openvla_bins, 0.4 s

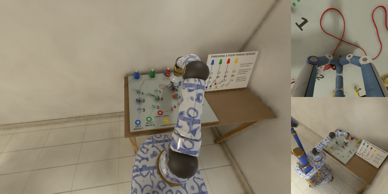R 237 -85 910, -1 59 81, 82 -45 34, 0, tips 0 -8 133, 7 4 133, -7 4 133. Base. Head -6 51. Camera 1457, 0 -62 -78

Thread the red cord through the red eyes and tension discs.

128 127 127 128 128 128 0 128 128 128 128 128 128 128 128 128 128 128 128 128 128
